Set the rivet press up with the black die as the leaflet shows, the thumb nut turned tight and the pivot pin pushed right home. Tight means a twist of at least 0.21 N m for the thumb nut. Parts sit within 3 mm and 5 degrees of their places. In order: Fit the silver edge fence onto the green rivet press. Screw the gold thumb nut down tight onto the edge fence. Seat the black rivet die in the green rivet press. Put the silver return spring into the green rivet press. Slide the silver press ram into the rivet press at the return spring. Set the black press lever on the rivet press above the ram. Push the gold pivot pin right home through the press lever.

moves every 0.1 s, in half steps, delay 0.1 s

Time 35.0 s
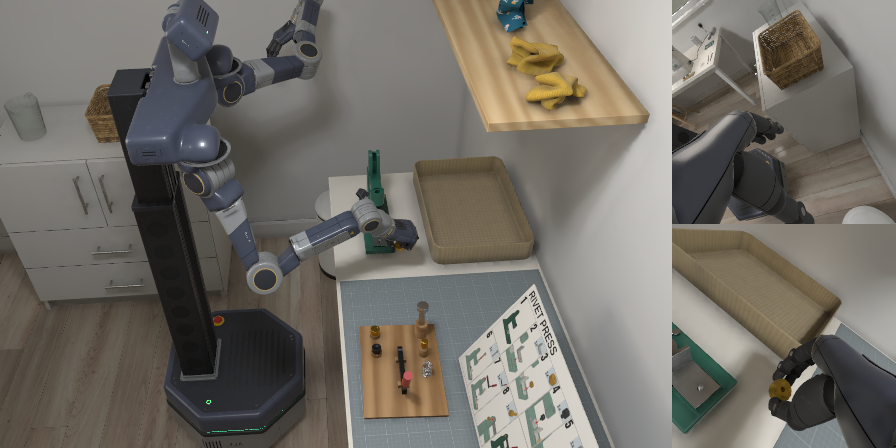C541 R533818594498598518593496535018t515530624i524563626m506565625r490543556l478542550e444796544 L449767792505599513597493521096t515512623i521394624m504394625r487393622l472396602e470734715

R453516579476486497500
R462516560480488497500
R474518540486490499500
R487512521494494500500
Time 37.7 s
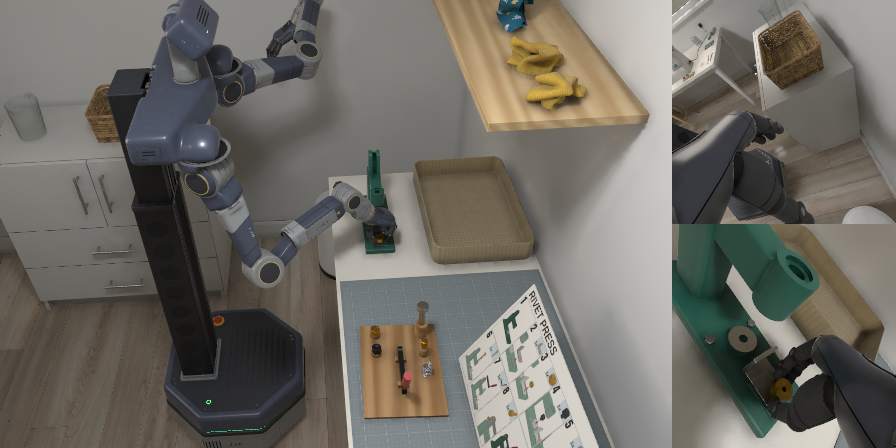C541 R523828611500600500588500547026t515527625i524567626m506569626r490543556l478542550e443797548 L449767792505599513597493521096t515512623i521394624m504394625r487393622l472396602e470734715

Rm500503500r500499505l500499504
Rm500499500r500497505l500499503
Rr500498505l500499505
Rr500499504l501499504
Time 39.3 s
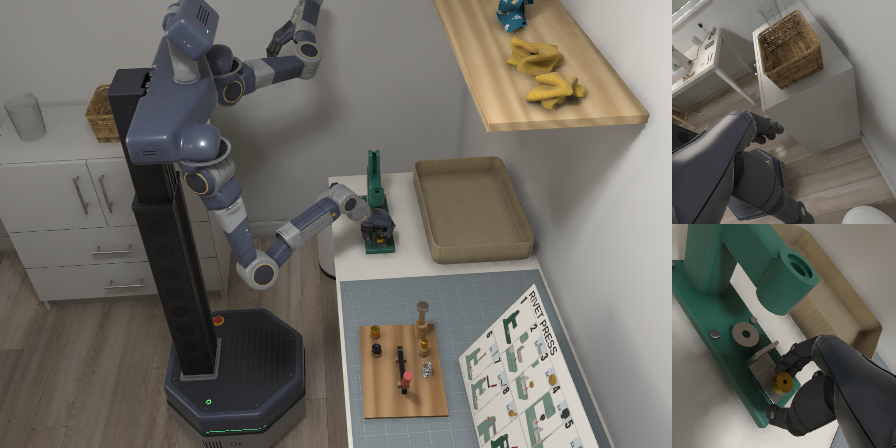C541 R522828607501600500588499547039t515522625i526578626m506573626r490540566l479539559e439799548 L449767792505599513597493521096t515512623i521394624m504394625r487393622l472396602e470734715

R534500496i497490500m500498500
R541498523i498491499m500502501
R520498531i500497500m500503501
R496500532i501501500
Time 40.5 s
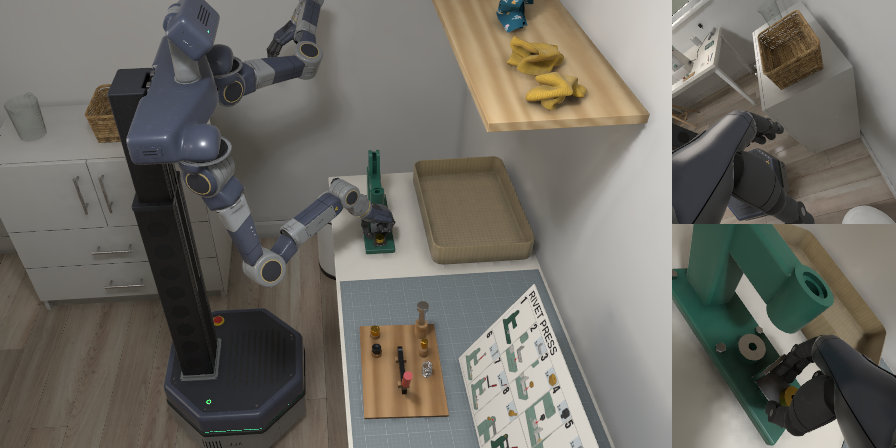C541 R519828613500600500588500547033t517525624i524572626m506574626r490540566l479539559e440798549 L449767792505599513597493521096t515512623i521394624m504394625r487393622l472396602e470734715

R512500465
R515502459m499492498
R511502457m499490498
R516502465i499494499m499491498
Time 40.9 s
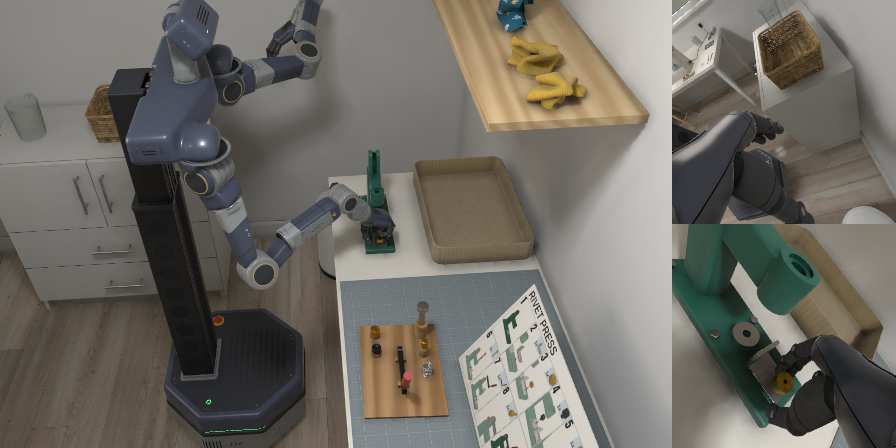C541 R522828607500600500588500547039t516522625i525578626m506573626r490540566l479539559e439798548 L449767792505599513597493521096t515512623i521394624m504394625r487393622l472396602e470734715

R534500494i498490499m500498500
R541498523i498490499m500502501
R520498533i499497500
R496500532i500501500m500502500
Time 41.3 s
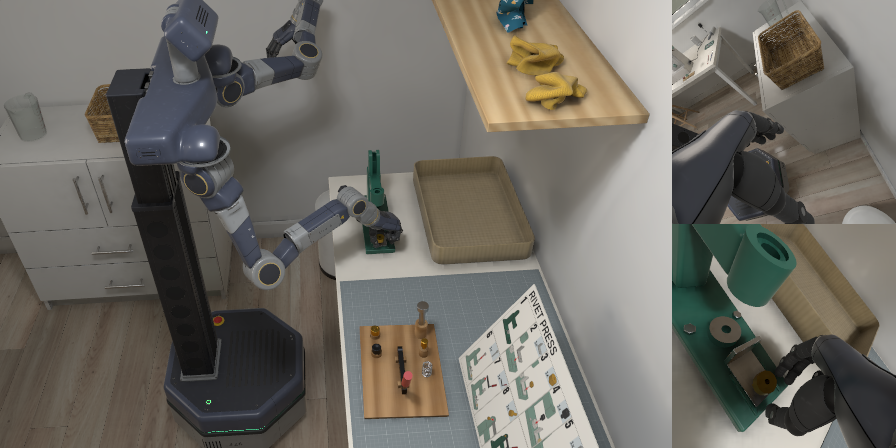C541 R528828608500600499588501547032t516522625i523569625m506570625r490540566l479539559e447795548 L449767791505599513597493521096t515512623i521394624m504394625r487393622l472396602e470734715

R486498529i501503500
R486498533
R492498536t506506499
R484498525t507510499
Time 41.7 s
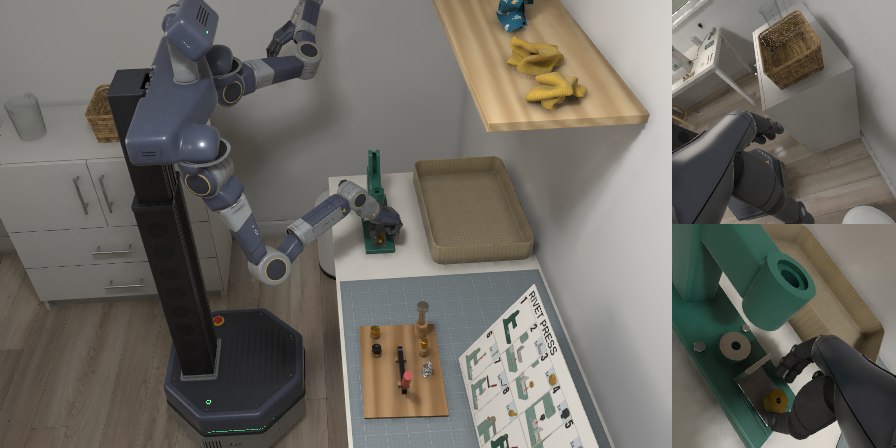C541 R526828614500600499588501547042t511514625i524571625m506571625r490540566l479539559e449795550 L449767791505599513597493521096t515512623i521394624m504394625r487393622l472396602e470734715

R460500496t505511499e464514494
R448500471t501505499e443522489
R468498466t499500500
R496498468t498498500i500498500
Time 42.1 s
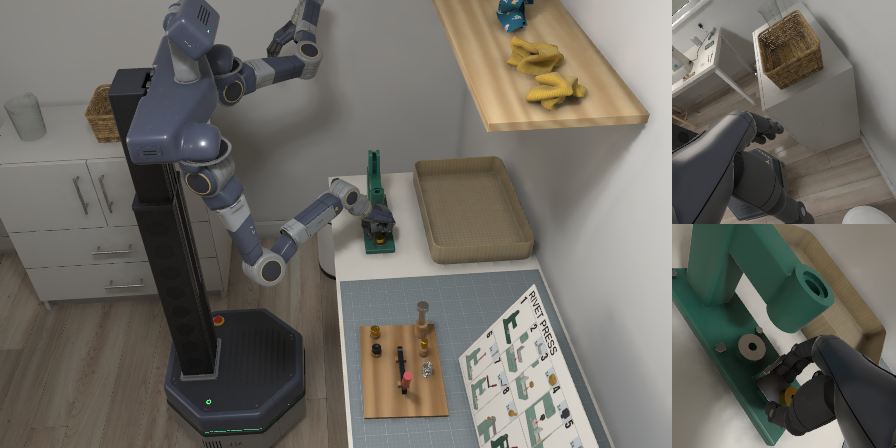C541 R519828613500600500588500547033t517525624i524572625m506574626r490540566l479539559e440798549 L449767792505599513597493521096t515512623i521394624m504394625r487393622l472396602e470734715

R512502465
R514502461m499492498
R511500457m499490498
R516502465m499491498
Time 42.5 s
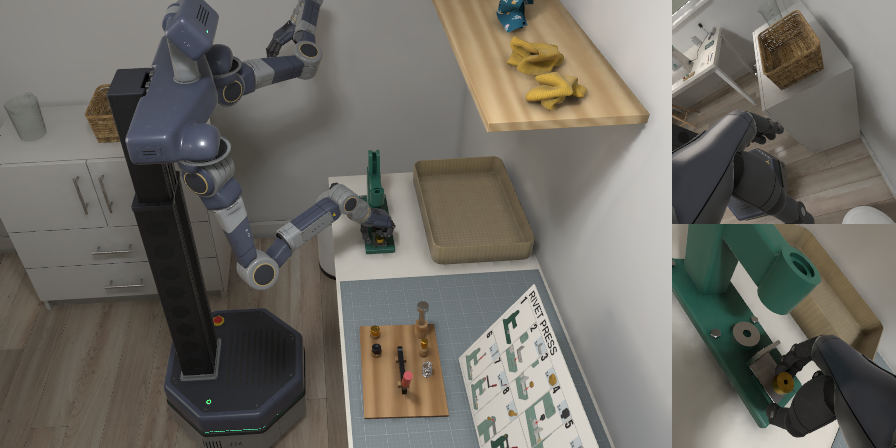C541 R522828608500600500588500547038t515523624i525578626m506574625r490540566l479539559e439798548 L449767792505599513597493521096t515512623i521394624m504394625r487393622l472396602e470734715

R534502494i498490499m500498500
R541498521i498491499m500502501
R520498531i500498500
R496498532i500501500
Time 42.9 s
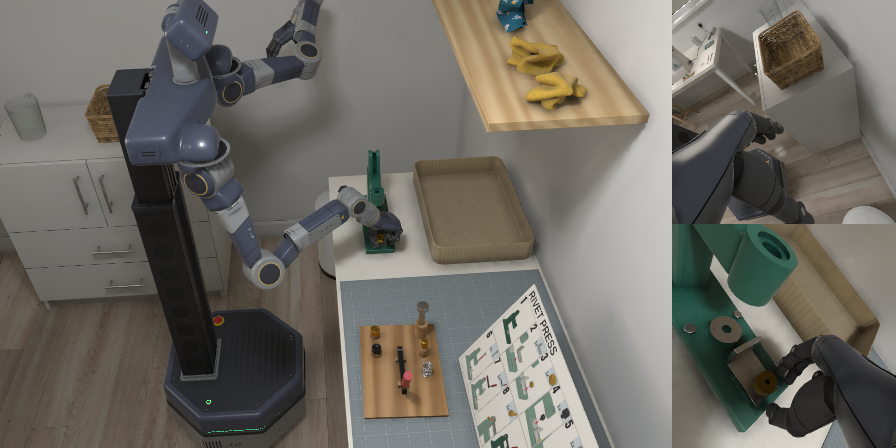C541 R528828608500600499588501547032t515523624i523569625m506570625r490540566l479539559e447795548 L449767791505599513597493521096t515512623i521394624m504394625r487393622l472396602e470734715

R486498529
R486498533
R490498535t507506501i500501500
R484500527t509510500
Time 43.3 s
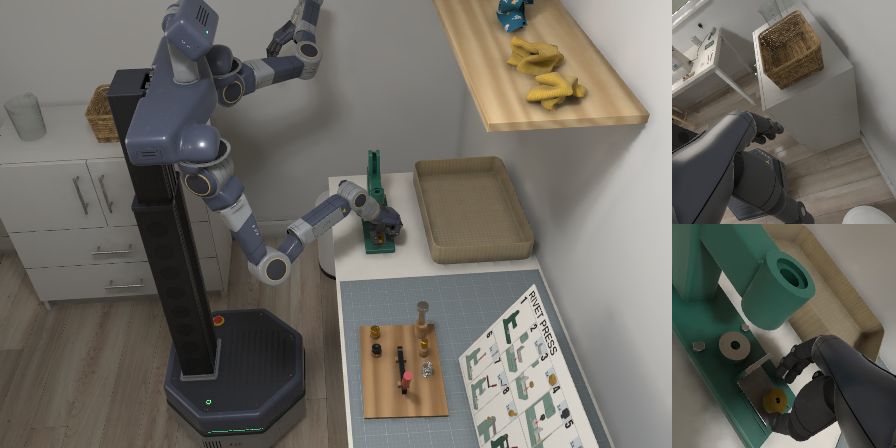C541 R526828614500600499588501547042t510514624i523571625m506571625r490540566l479539559e449795550 L449767791505599513597493521096t515512623i521394624m504394625r487393622l472396602e470734715

R460500496t506512500
R448500471t502505499e442522490
R468498466t498499500e463512490
R498498468i501498500e489502491
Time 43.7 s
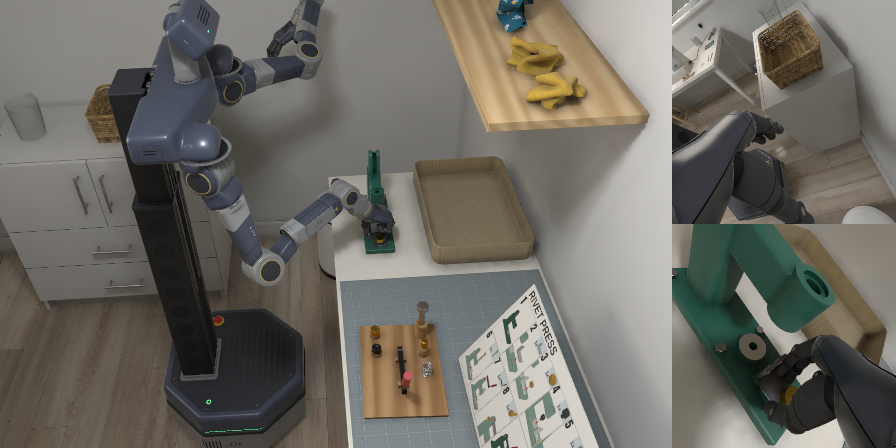C541 R519828613500600500588500547033t518525624i523572625m506574626r490540566l479539559e440798549 L449767792505599513597493521096t515512623i521394624m504394625r487393622l472396602e470734715

R512502465i500499500e499500490
R515502459t499499500m499492498
R511500457m499491498
R516500465m500492497
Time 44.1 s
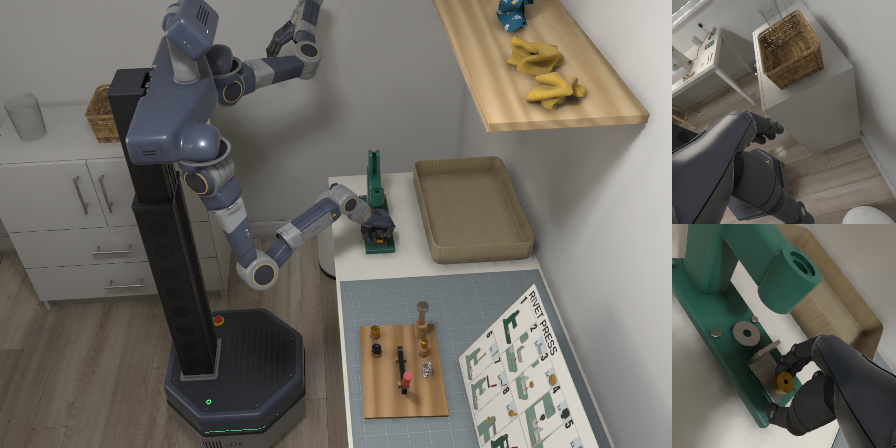C541 R522828607500600500588500547038t515523625i525578626m506573626r490540566l479539559e439798548 L449767792505599513597493521096t515512623i521394624m504394625r487393622l472396602e470734715

R534502494i498491499m500498499
R541500523i499491499m500502501
R520498533i500498500
R496498532i500501500
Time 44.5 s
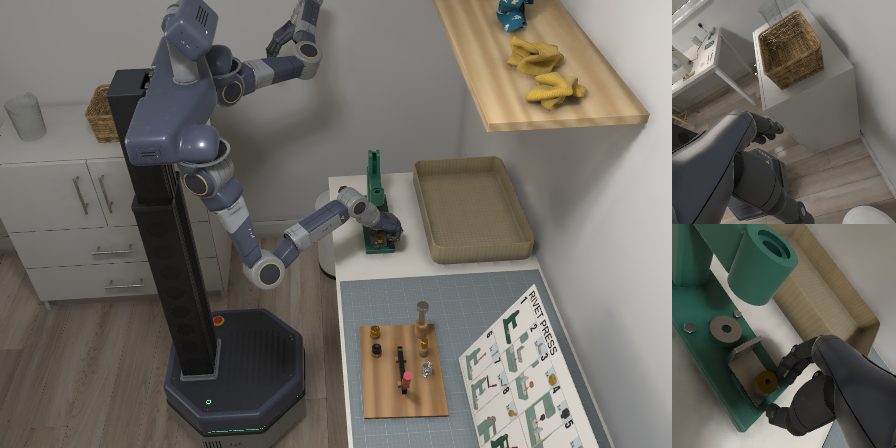C541 R528829608500600499588501547032t515523624i523569625m506570625r490540566l479539559e447795548 L449767791505599513597493521096t515512623i521394624m504394625r487393622l472396602e470734715

R486498529
R484498533t505503500
R490498535t508506500
R484498525t508510499
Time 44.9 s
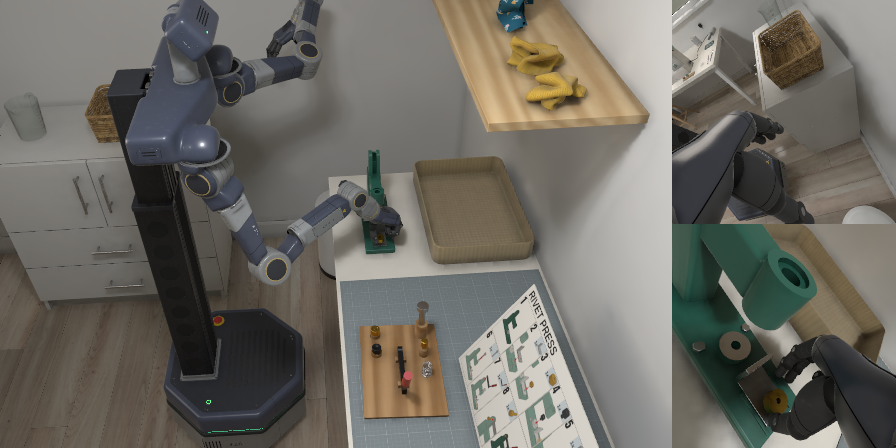C541 R526829614500600499588501547042t511514625i523571625m506571626r490540566l479539559e449795550 L449767791505599513597493521096t515512623i521394624m504394625r487393622l472396602e470734715

R460500496t505511499
R448500471t501504499
R468498466t498499500i501499500
R498498468i501499500e491500487
